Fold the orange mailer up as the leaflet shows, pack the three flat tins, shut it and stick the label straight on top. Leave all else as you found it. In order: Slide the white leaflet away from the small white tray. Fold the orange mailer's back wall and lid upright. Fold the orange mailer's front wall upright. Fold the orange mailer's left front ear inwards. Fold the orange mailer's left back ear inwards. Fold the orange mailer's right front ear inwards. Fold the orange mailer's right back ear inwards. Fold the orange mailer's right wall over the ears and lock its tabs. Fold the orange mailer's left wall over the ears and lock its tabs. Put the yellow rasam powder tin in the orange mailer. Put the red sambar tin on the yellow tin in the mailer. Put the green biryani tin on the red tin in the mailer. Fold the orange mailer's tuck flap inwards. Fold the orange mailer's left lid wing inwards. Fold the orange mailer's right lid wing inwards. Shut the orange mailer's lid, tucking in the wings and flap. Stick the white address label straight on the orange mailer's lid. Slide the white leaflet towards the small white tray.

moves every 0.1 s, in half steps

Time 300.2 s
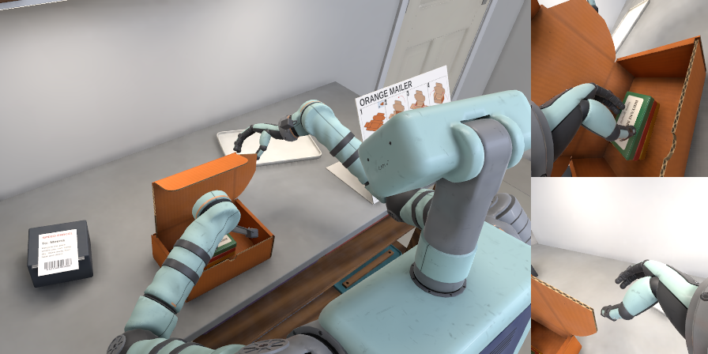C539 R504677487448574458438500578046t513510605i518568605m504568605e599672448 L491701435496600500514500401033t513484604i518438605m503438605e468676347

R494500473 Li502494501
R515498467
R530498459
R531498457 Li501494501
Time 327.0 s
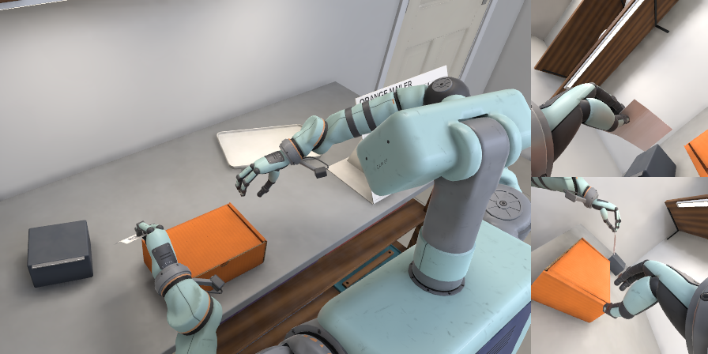C539 R511682457466593485415463464036t513515604i518564605m503564605e605611461 L460670406445547569530588463000t513464603i518457605m504457605e502704302

hold
hold
L531500518
L561502541e527508538
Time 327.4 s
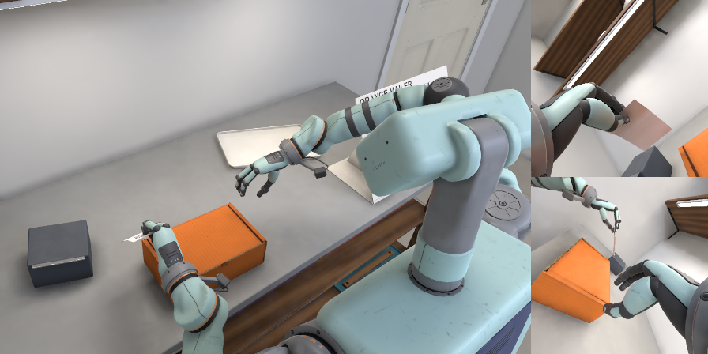C539 R511682457466593485415463464036t513515604i518564605m503564605e605611461 L464670409445547569530588463000t513464603i518457605m504457605e504704304

L569502546e509504539
L569502547500502500500e500500539
L568502544e497500540
L568502544e494498543
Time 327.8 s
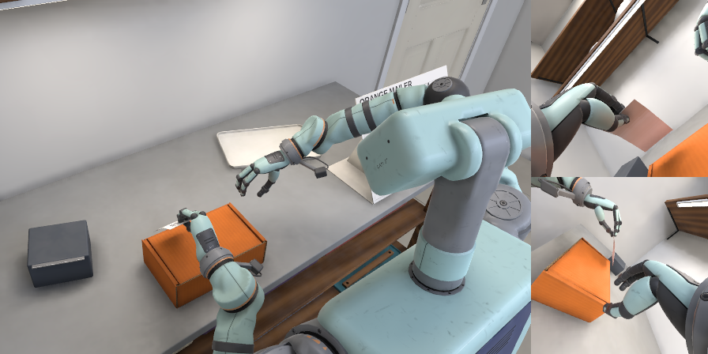C539 R511682457466593485415463464036t513515604i518564605m503564605e605611461 L480671420445547569529588463000t513464603i518457605m504457605e506705313

L568504544500502500500e491496549
L564504542e489492548
L552514535e490492537
L539524524500502500500e490494522
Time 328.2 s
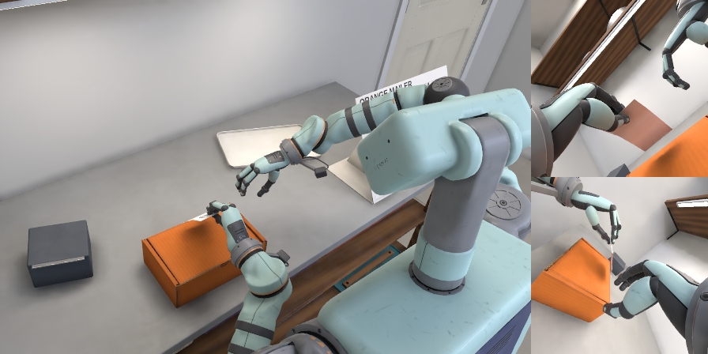C539 R511682457466593485415463464036t513515604i518564605m503564605e605611461 L493674429445547570529588463000t513464603i518457605m504457605e504704323

L520532509e491498505
L505536498
L508536488t504479489
L513534482
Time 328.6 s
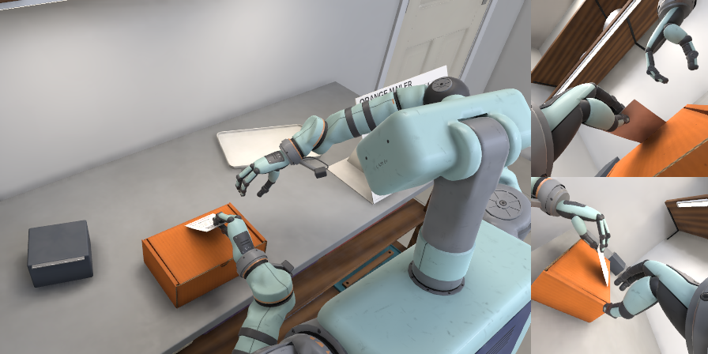C539 R511682457466593485415463464036t513515604i518564605m503564605e605611461 L495683428446547570529588463000t513464603i518457605m504457605e504704321

L514530480
L513530482
L509526484
L506522487
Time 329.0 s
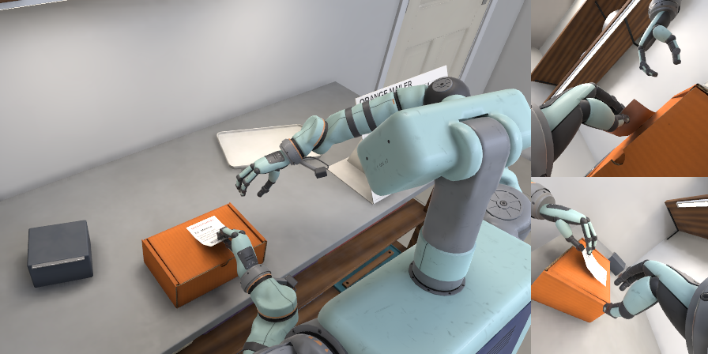C539 R511682457466593485415463464036t513515604i518564605m503564605e605611461 L498689425446547570529588463000t513464603i518457605m504457605e506705316

L503510493
hold
hold
R462500472
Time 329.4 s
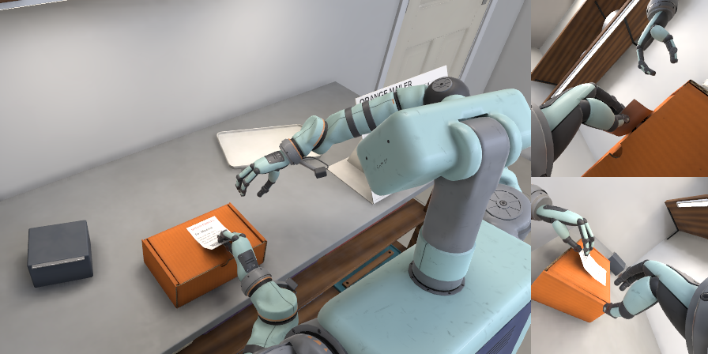C539 R510682457466593485415463464036t513515604i518564605m503564605e605611461 L498690425446547570529588463000t513464603i518457605m504457605e506705315

R425502448
R410504442
R414506443 L499498497
R434522452
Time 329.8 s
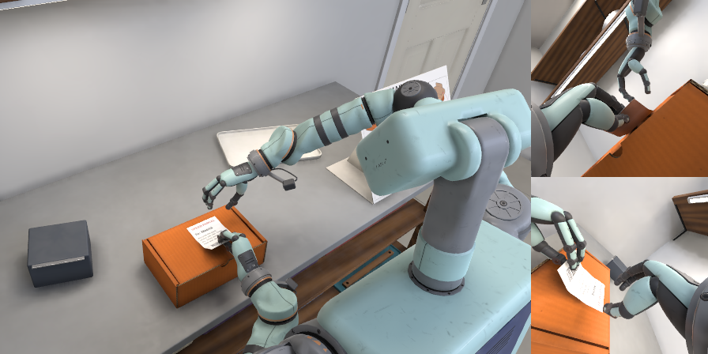C539 R491684445466593485415463463036t513515604i518564605m503564605e589614460 L498690425446547570529588463000t514464603i518457605m504457605e506705315

R456536467
R477530483
R494518493
R502514496
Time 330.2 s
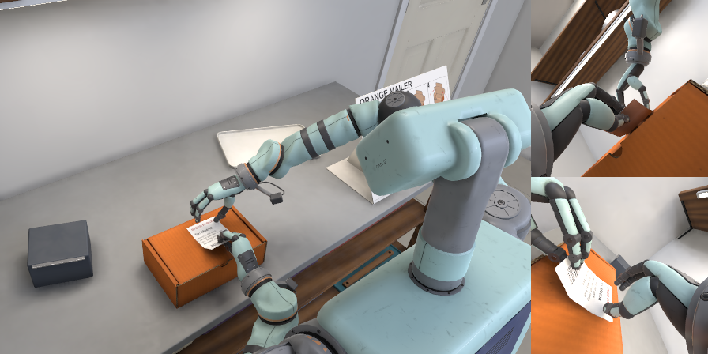C539 R487691442466593485415463464036t513515604i518564605m503564605e583620458 L498690425446547570529588463000t514464603i518457605m504457605e506705315

R501510498
R501506498
Lt503480490
hold
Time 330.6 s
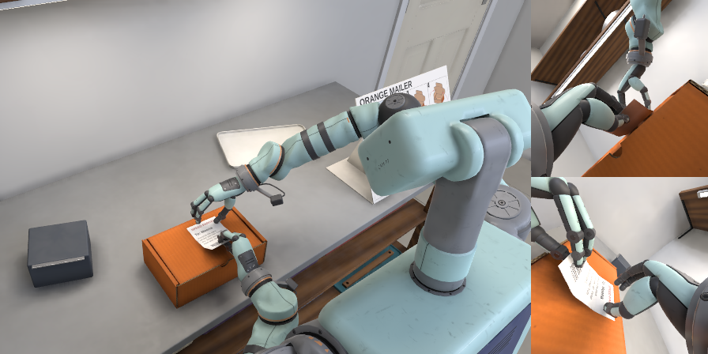C539 R487691442466593485414463464035t513517604i518564605m503564605e583621458 L498690425446547570529588463000t514464603i518457605m504457605e506705315

Rt500498501
Lt502484493i498513494m500507496
Rt500497501 Lt501495498i499505498m500503499
Lt500501500i499499500m500499500
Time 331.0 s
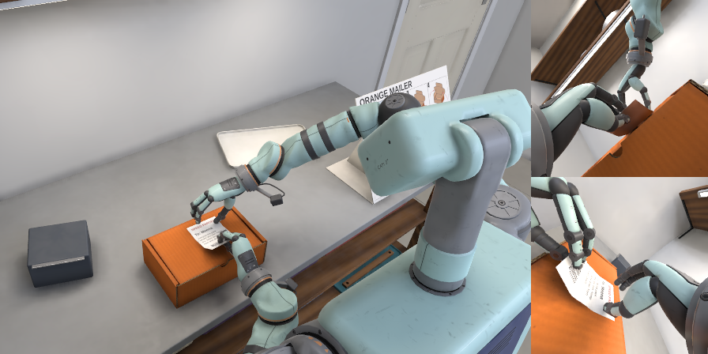C539 R487691442466593485414463464035t513516605i518564605m503564605e583621458 L498690425446547570529588463000t514465604i520457605m504456605e506705315

Li497498500m500498500
Rt500496500 Lt500501500i499498500m500498500
Lt500502500i500498500m500497500
Lt500506500i500494500m500494500
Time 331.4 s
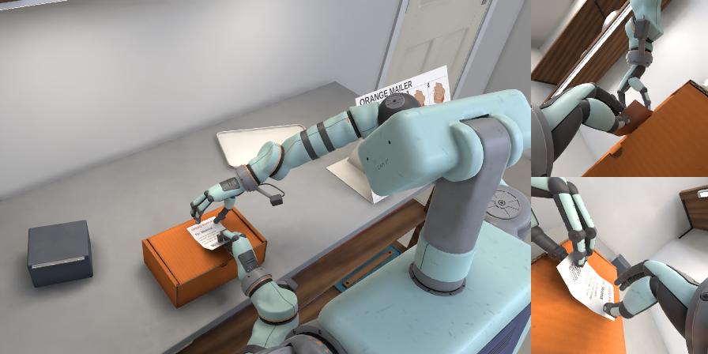C539 R487691442466593485414463464035t513516604i518564605m503564605e583621458 L498690425446547570529588463000t514467604i518454605m504453605e506705315

Lt499510500i500492500m500492500
Rt500496501 Lt499511500m500494500
Lt499510501i499496500
Rt500495501 Lt499507501
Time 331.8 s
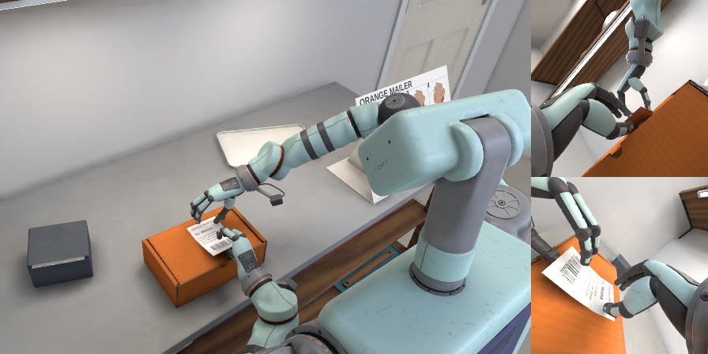C539 R487691442466593485414463464035t513516604i518564605m503564605e583621458 L498690425446547570529588463019t513478604i518447605m504447605e506705315

hold
Lt498501500
hold
Lt498499500
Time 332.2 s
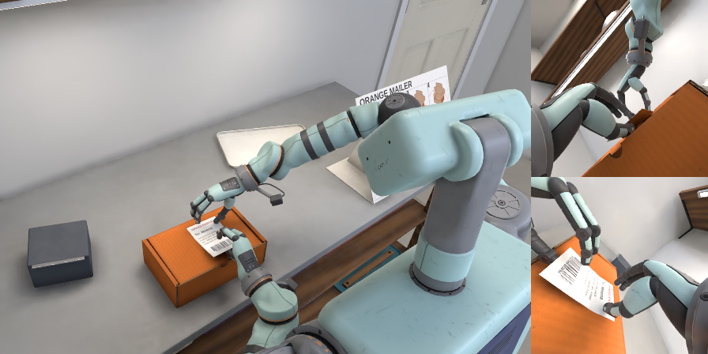C539 R487691442466593485414463464035t513516605i518564605m503564605e583621458 L498690425446547570529588463021t513480604i517446605m504446605e506705315

Rt500494500 Lt498498500
Lt499497500
L498498499t499497500
L496498498t499497500
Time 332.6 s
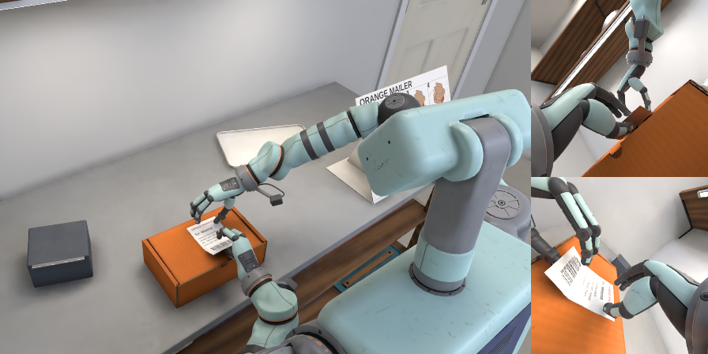C539 R487691442466593485414463464036t513515604i518564605m503564605e583621458 L498690425446547570529588463018t513477605i517446605m504446605e506705315

Rt500494501
hold
hold
R498506495505502489500
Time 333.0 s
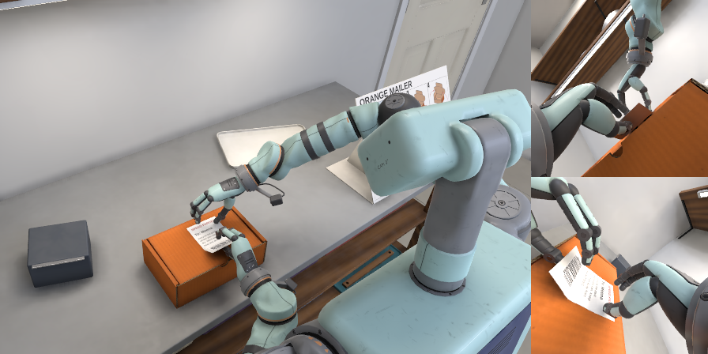C539 R487691442467593486414464464035t513516604i518564605m503564605e583621458 L498690425446547570529588463017t512476605i517446605m504446605e506705315

R497510492511502476500 Lt500499500
R494512493512500468500t501493501
R494512493513500466500 L500498496
R495512496514500469500 L504498491
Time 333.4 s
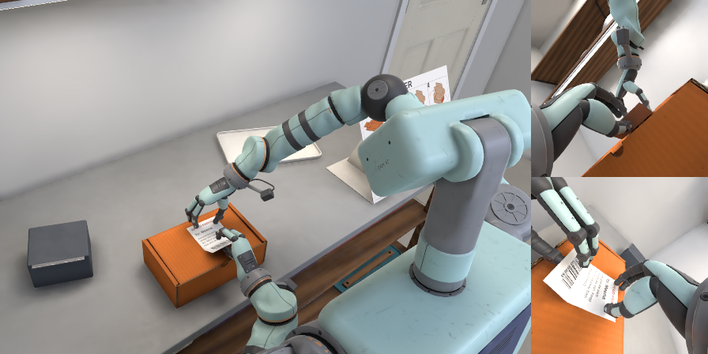C539 R486693441489599495408488462035t511516605i518564605m503564605e569608450 L498690424446547570529588463016t512475605i517446605m504446605e506705315

R496512498513500471500t503492500 L510496483
R501508498508502482500 L514494480e498500486
R504506500 L516494479
Rt501496500 L522498475
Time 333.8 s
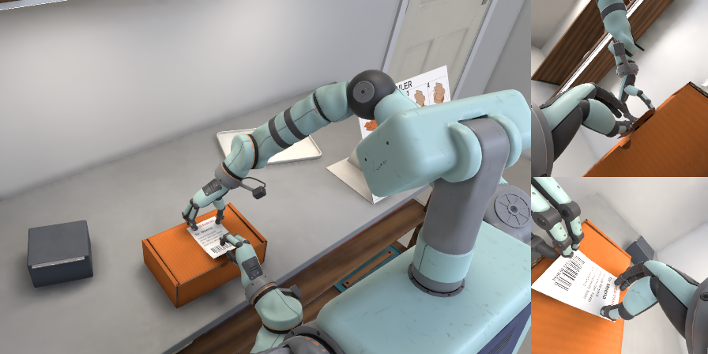C539 R486694441500600500407500462043t514509605i518565605m503564605e561602442 L501690419446547570529588463016t512475605i517446605m504446605e507705312

Rt499503500 L527502468
Rt499504500i500498500 L528502467
Rt500515498i499490498m500495499 L526508468
Rt501525494i499483496m500492498 L515540481
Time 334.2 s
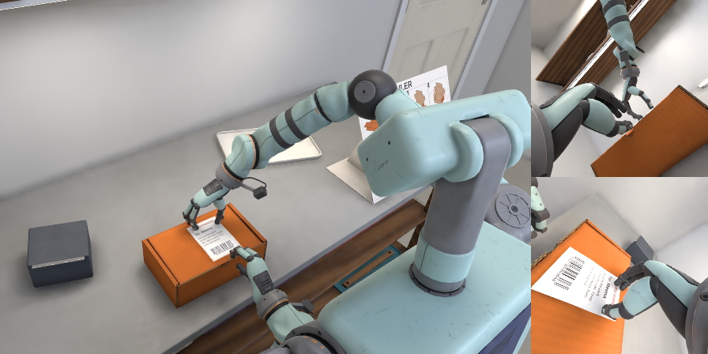C539 R486694441500600500407500462033t513516604i518560604m503563604e561602442 L507693412446547570529588463016t512475605i517446605m504446605e510705305

Rt502528493i499483496m500490498 L504566495
Rt501516496i500494499m500495499 L498550504
Rt499485504i501513503m500505502 L495520506
Rt498479505m500509503 L495506506
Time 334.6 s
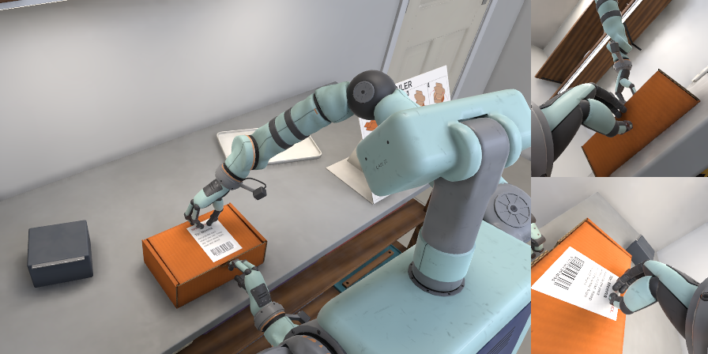C539 R486694441500600500407500462015t514528602i517553603m503558603e561602442 L506702413446547570529588463016t512475605i517446605m504446605e510705304

R504500495i501514503m500511504 L495502506
R515502482t499489502i500510502m500509503
R524502467t500493501i500508501
R530504459t500498500i500506500 L500498500
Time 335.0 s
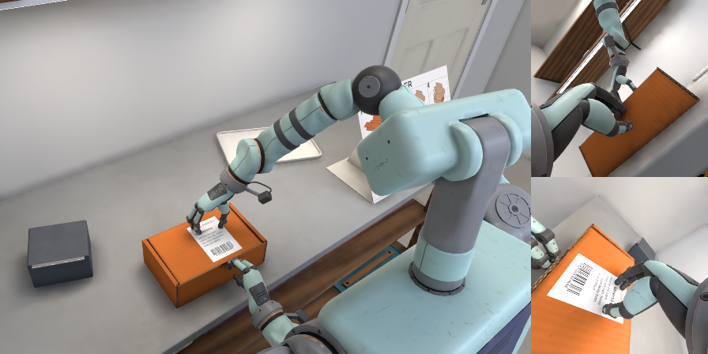C539 R489694437499600500407499462040t513513605i518566606m503566605e562600442 L505702414446547570529588463016t512475605i517446605m504446605e510705305

R532504458t500501500i500502500m501504501
R534504458i500497500m501502501
R533504460t500501500
R532502459m501499501
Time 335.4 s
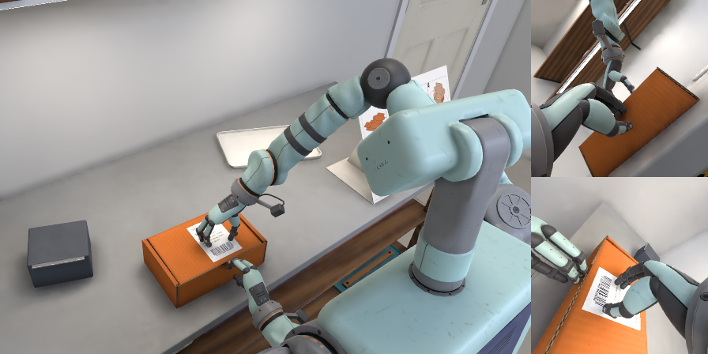C539 R496694428499600500407499462039t513515605i518565606m503568606e566597443 L505702414446547570529588463016t512475605i517446605m504446605e510705305

R531502461499498497500m501498501 L501498498
R520502476i500499500
Rm501497500
R504502495
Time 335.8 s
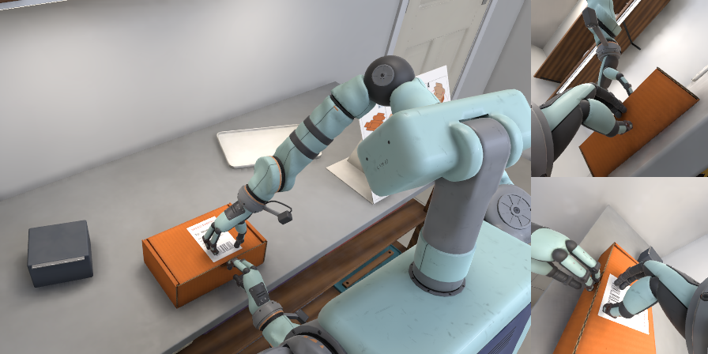C539 R499694425499600500408499462037t513515605i518564606m504566606e567595444 L505703414446547570529588463016t512475605i517446605m504446605e510705305

Rm500497500
Rm500497500
hold
Rm500497500 L503496499
R503500499 L504496500e491500505
Le491500505
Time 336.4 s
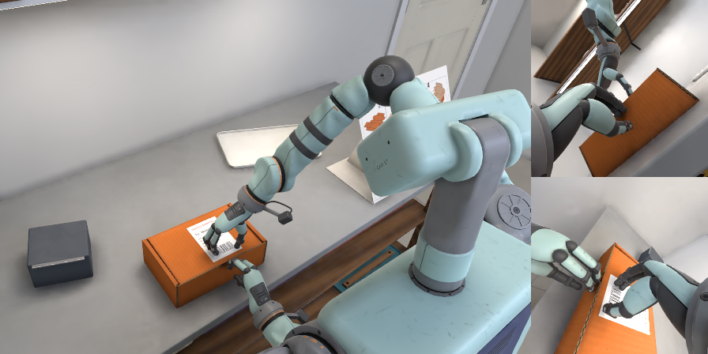C539 R499694424500600500408500462036t513515605i518564606m504564606e567595444 L505702414446547570529588463016t512475605i517446605m504446605e509705305

hold
hold
R502472501t500496500i500504500m500502500 L503478488500502500500t501506500i500495500m500494500
R503444503501502503500m500503500 L503456479t501511500i500489500m500489500
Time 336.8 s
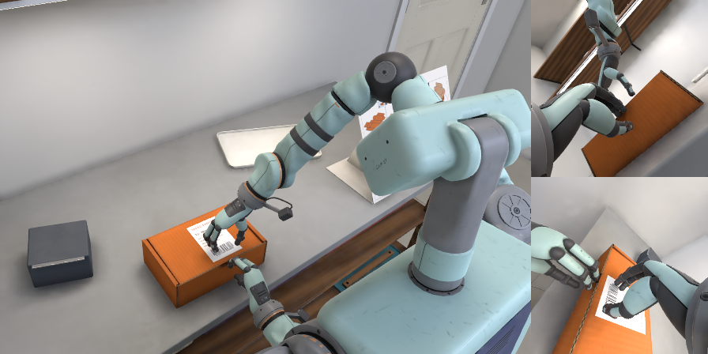C539 R499690425499600500408499462039t513513605i518566606m504564606e567593443 L506699413447547570528588462021t513477605i517444605m504443605e509705304

R506440516507506514500 L492438479498502499500t500511500i500489500m500489500
R508452532513512524500m500503500 L475430487496504498500
R508462541515514529500 L455436493495508498500
R509470544515516531500 L438448492494510495500e441488491
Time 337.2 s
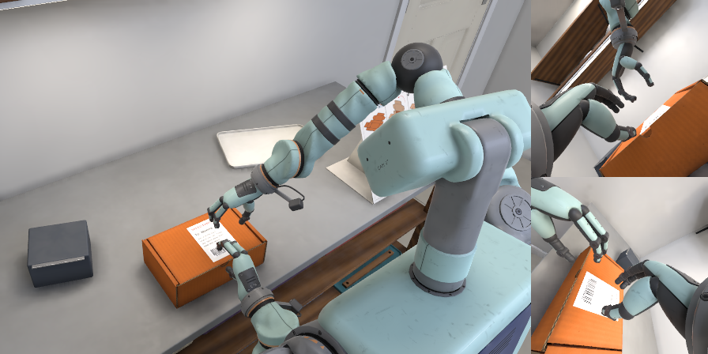C539 R500680432481598511406485470044t513511605i518568606m504568606e579590448 L498686410451551571529586458039t512486605i517435605m503434605e504704301

R510470546515518529500 L428456489494510495500e428480489
R512468547517520525500 L426460489493512497500e423474487
R514468546518522523500 L425462486493512497500e419466485
R517466549517526521500 L425462486492512494500e415458484
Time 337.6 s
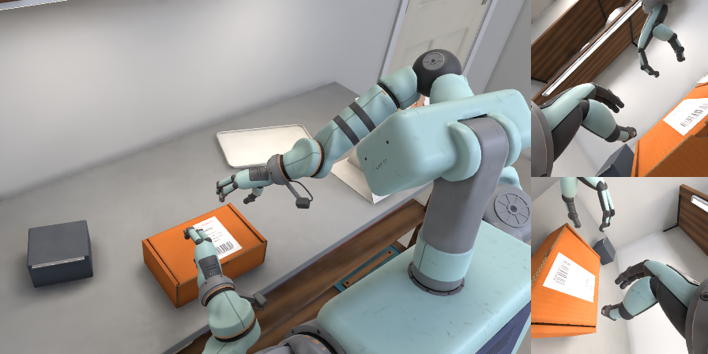C539 R502673444467590527406470482044t513511605i518568606m504568606e592595455 L481678408460557572527582450039t512487605i517434605m503434605e487698298

R520466553516528518500 L426460489492510494500e413448483
R523468556518530515500 L431464488493510497500
R526468558517532510500 L459478493495506498500
R529468557515534507500 L488490497
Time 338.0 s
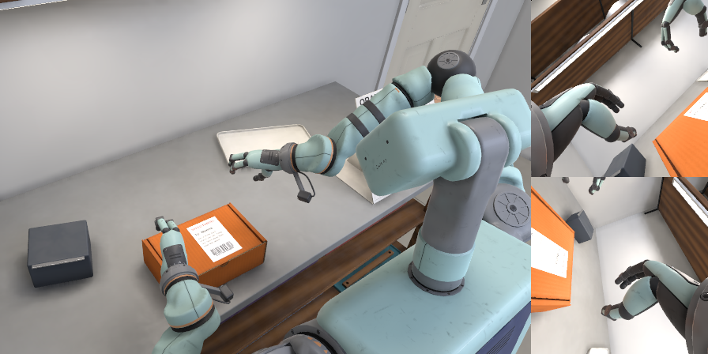C539 R507666458467582546407462500044t513511605i518568606m504568606e600595456 L470672406466562571526579444039t512487605i517434605m503434605e471687294

R533468559514536504500e511482494
R536468562512536499500e507476490
R538470561511536496500e507478490
R538472561508536493500e501476487
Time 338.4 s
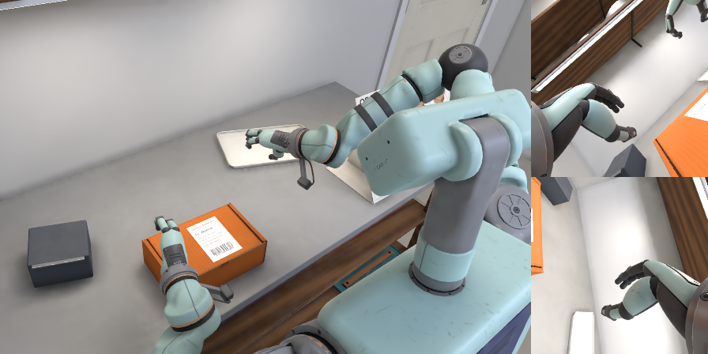C539 R515660472482578560410462522044t513511605i518568606m504568606e603591454 L470672406466562571526579444039t512487605i517434605m503434605e471687294

R540472562506536487500e503476488
R544472559503536484500e510486493
R546474558499534482500
R548474559497532481500e507490494
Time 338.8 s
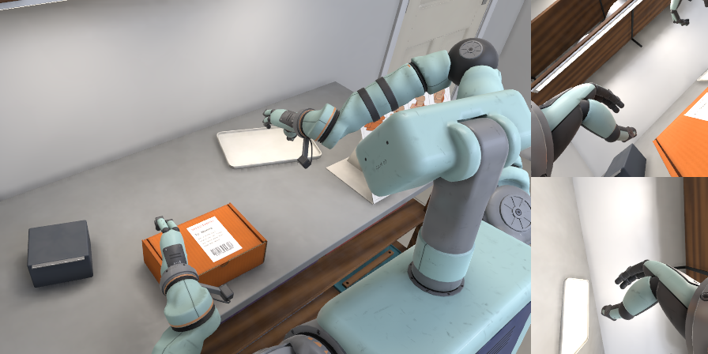C539 R526655486507578562415472545044t513511605i518568606m504568606e606587452 L470672406466562571526579444039t512487605i517434605m503434605e471688294

R549476557495530478500e508494497
R550478555491528476500
R550478554489526475500
R551478552488524473500e502502501
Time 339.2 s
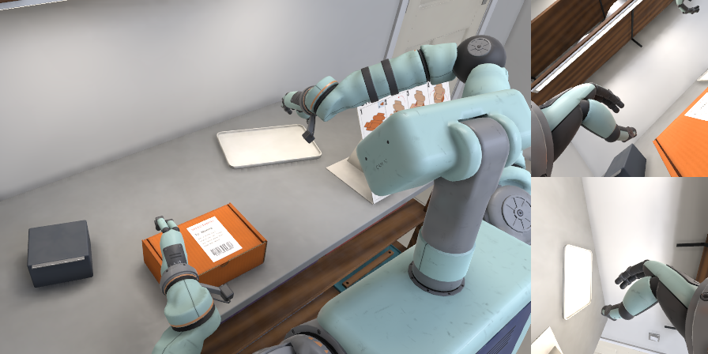C539 R538650499534578552423491563044t513511605i518568606m504568606e608585451 L470672406466562571526579444039t512487605i517434605m503434605e471687294

R554478551485522471500e500508504
R554480551482518472500
R555480549479516473500
R556480547479514473500
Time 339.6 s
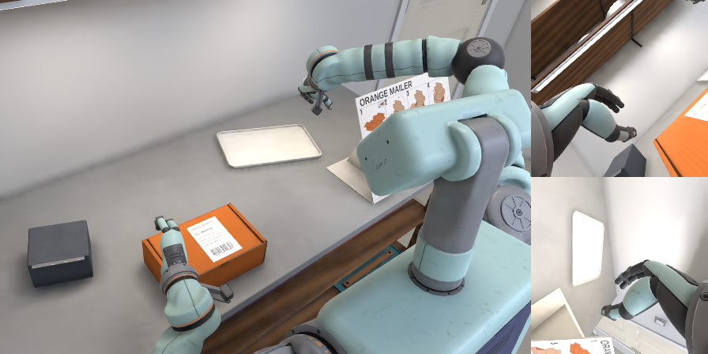C539 R551647510556575534433517572044t513511605i518568606m504568606e608586452 L470672406466562571526579444039t512487605i517434605m503434605e471688294

R555480544477510474500
R556480545475506473500
R558480546475504473500
R554480542478504477500
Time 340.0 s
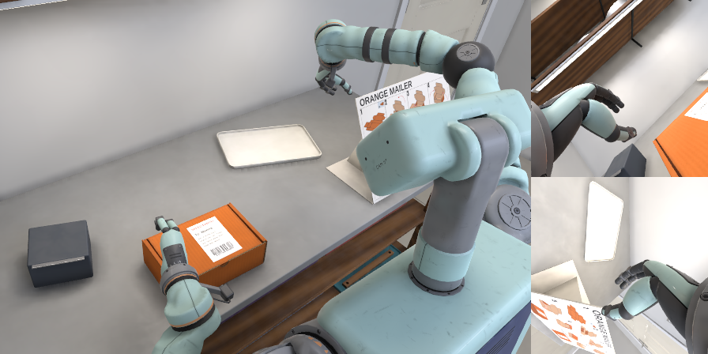C539 R564643520572567517443544569044t513511605i518568606m504568606e606589454 L470672406466562571526579444039t512487605i517434605m503434605e471688294

R533488524487502485500
R511494505
hold
hold
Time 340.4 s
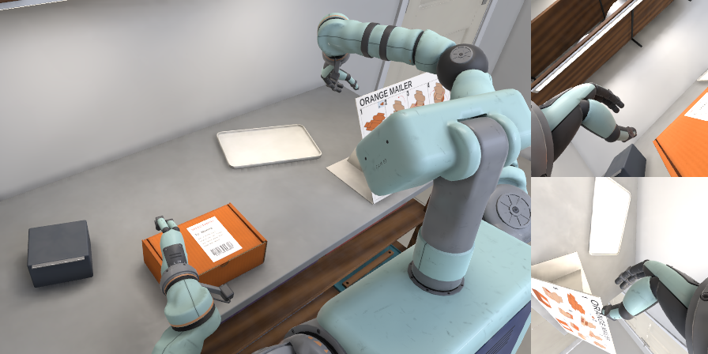C539 R567642522575565514445549568044t513511605i518568606m504568606e604591454 L470672406466562571526579444039t512487605i517434605m503434605e471688294

hold
hold
R522516501
R543534506
R553540509
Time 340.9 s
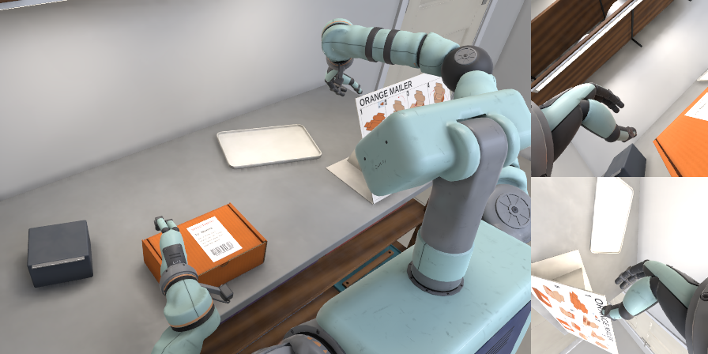C539 R571646522575565514445549568044t513511605i518568606m504568606e608592455 L470672406466562571526579444039t512487605i517434605m503434605e471688294

R552538506e528510506
R542532504
R531524503
R527520503
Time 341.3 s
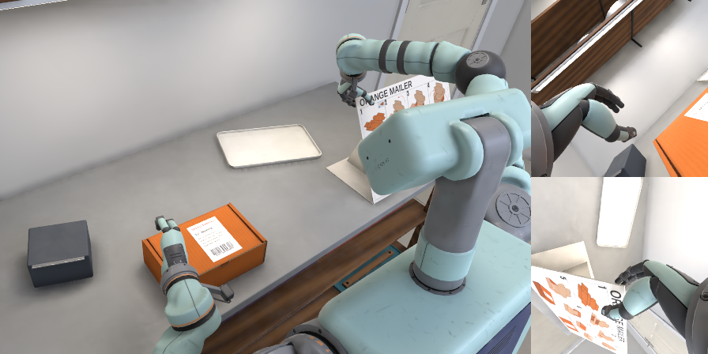C539 R581654524575565514445549568044t513511605i518568606m504568606e614594456 L470672406466562571526579444039t512487605i517434605m503434605e471687294

R523518502
R515510500
R505500498
hold
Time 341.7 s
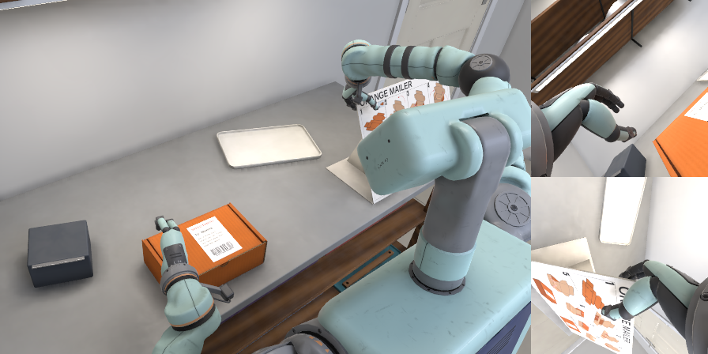C539 R584657525575565514445549568044t513511605i518568606m504568606e617595456 L470672406466562571526579444039t512487605i517434605m503434605e471687294

hold
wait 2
R500496496
hold
hold
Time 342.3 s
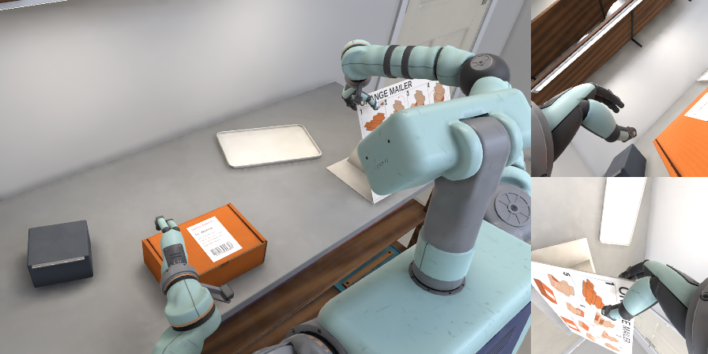C539 R584657525575565514445549568044t513511605i518568606m504568606e617595456 L470672406466562571526579444039t512487605i517434605m503434605e471687294

hold
Rt500506500i500494500m500494500
hold
Ri500494500m500494500
Rt500504500i500493500m500494500
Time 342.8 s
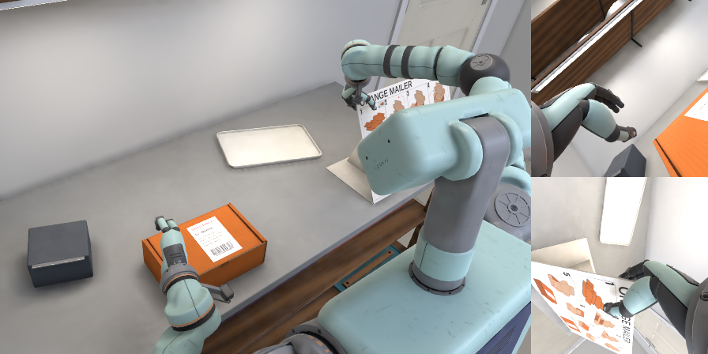C539 R584657525575565514445549568033t513516605i518561606m504562606e617595456 L470672406466562571526579444039t512487605i517434605m503434605e471687294

Rt500504500i500493500m500494500
Rt500504500i500493500m500494500
Rt500505500i500493500m500494500
Rt500505500i500493500m500494500
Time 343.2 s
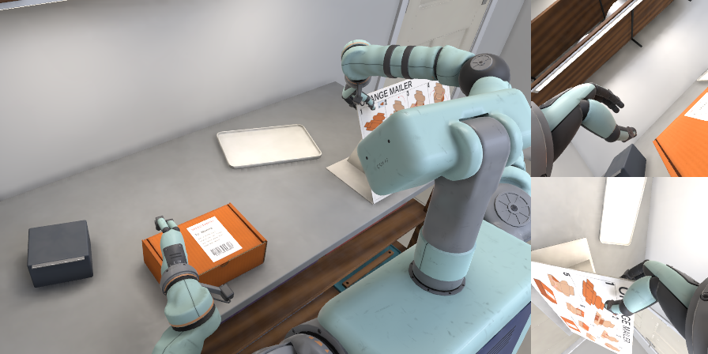C539 R584657525575565514445549568020t513521605i518553606m504554606e617595456 L470672406466562571526579444039t512487605i517434605m503434605e471687294

Rt500505500i500493500m500494500
Rt500505500i500493500m500494500
Rt500505499i500492499m500494499
Rt500506500m500494499
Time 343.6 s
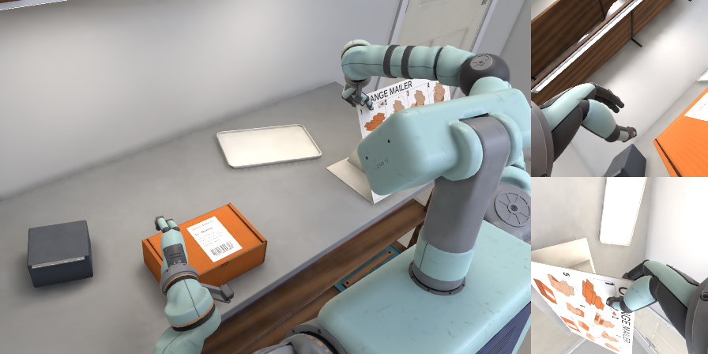C539 R584657525575565514445549568006t513527604i518545606m504547605e617595456 L470672406466562571526579444039t512487605i517434605m503434605e471687294

Rt500505500i500497499m500494500
Rt500504500m500496500
Ri500499500m500499500
Rt501512495i499491496m500497497
Rt503524489i498483492m500493495
Rt504531483i497478487m501489493
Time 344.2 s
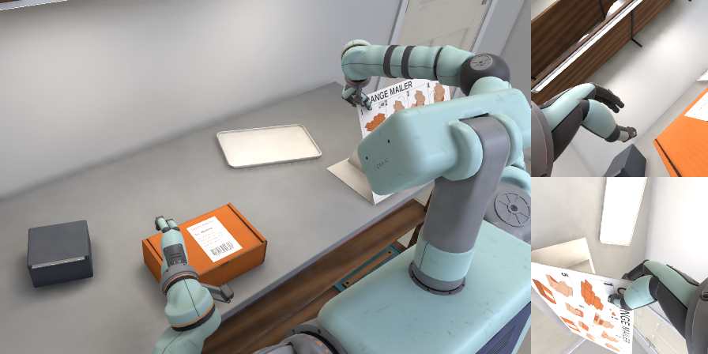C539 R584657525575565514445549568000t513532604i518542605m503543605e617595456 L470672406466562571526579444039t512487605i517434605m503434605e471687294

Rt504529484i497479488m501490494
Rt504529484
Ri497479488
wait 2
R490496489
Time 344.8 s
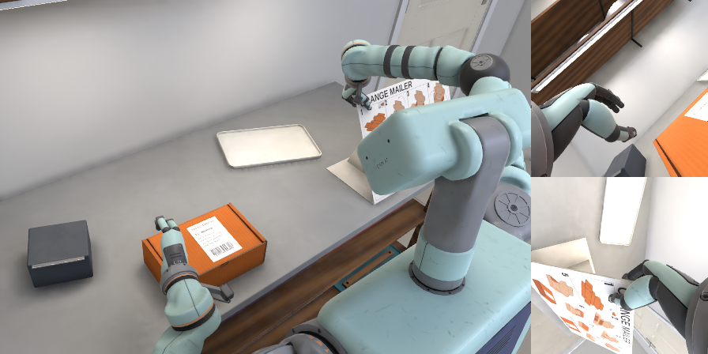C539 R584657525575565514445549568000t513533604i518542605m501542604e617595456 L470672406466562571526579444039t512487605i517434605m503434605e471687294

R479496479
R467494470
R459496464
R453496459
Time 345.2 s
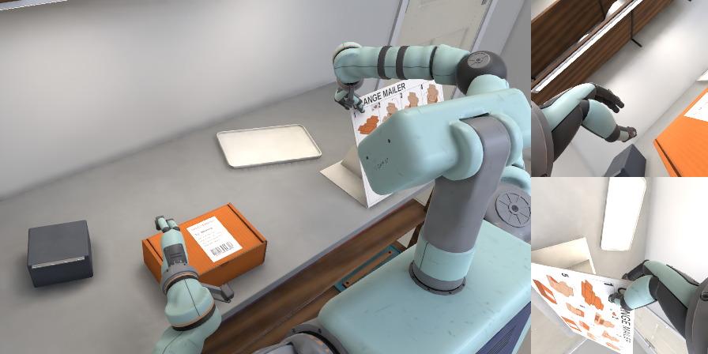C539 R577657519575565514445549568000t513532604i518542605m501543604e614593456 L470672406466562571526579444039t512487605i517434605m503434605e471687294

R450496455500498500500
R452496456
R452496456e461486493
R450496455498498499500
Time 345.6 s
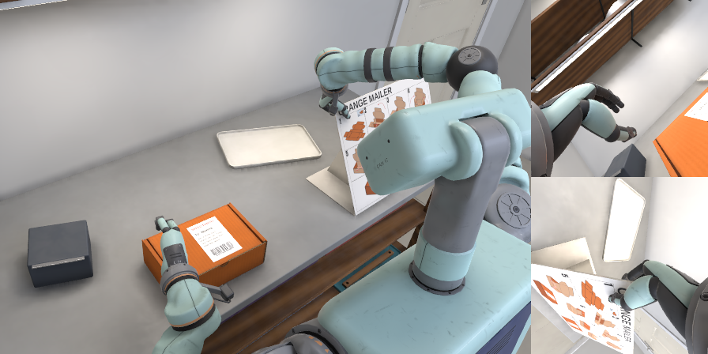C539 R566657510575565515444549567000t513532604i518541605m501542604e607591455 L470672406466562571526579444039t512487605i517434605m503434605e471687294

R452496456
R455496460
R459496464
R469496471
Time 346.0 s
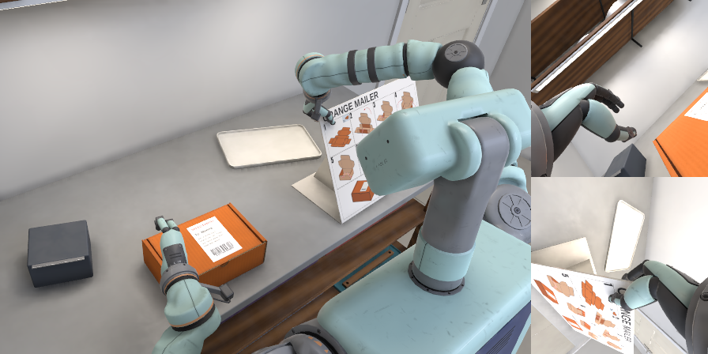C539 R556657501575565516444549566000t513532604i518541605m501542604e600589453 L470672406466562571526579444039t512487605i517434605m503434605e471687294

R479496479t503529484i497478488m503489494
R490496489
hold
hold
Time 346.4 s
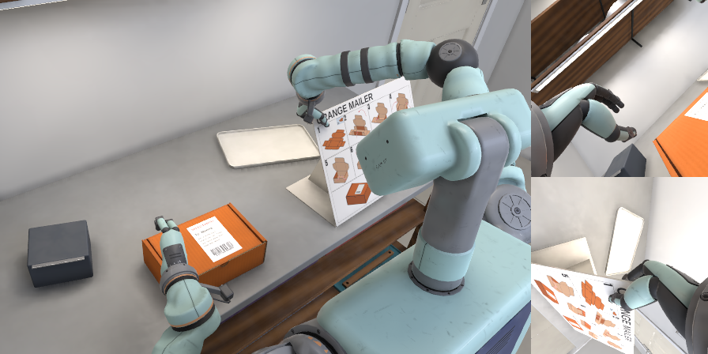C539 R552657499575565515444549566000t513532604i518541605m503542604e597588453 L470672406466562571526579444039t512487605i517434605m503434605e471687294

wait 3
R504498500
hold
hold
Rt502523489i498483491m501493496
Rt501508498i499494498m500497499
Rt500499500i500501500m500501500
Rt500499500i500501500
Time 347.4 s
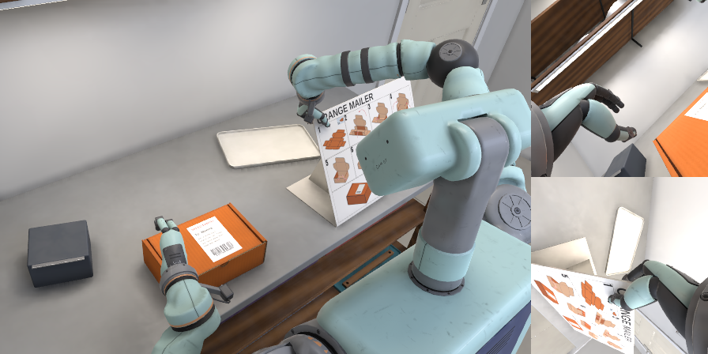C539 R553657499575565515444549566000t512530604i518542605m503543605e598588453 L470672406466562571526579444039t512487605i517434605m503434605e471687294

Rt500499499i500503500m500502499
Rt500499499i500503500m500503500
Rt500496499i500510500m500507500
Rt500489500i500519499m500512501
